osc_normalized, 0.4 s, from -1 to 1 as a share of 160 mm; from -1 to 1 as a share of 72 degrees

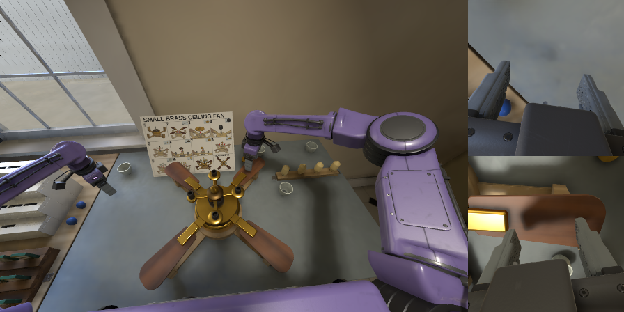R 556 -120 148, 0 0 -100, 87 -49 0, 67. L 527 510 84, 1 0 -100, -69 -72 -1, 82. Base. Camera 129 -7 672, 66 -6 -75, -9 -100 0

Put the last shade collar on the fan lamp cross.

[0.000, 0.000, 0.000, 0.000, 0.000, 0.000, -0.42, 0.000, -0.005, 0.002, 0.000, 0.000, 0.000, -0.73, 0.629, 0.000, 0.000]
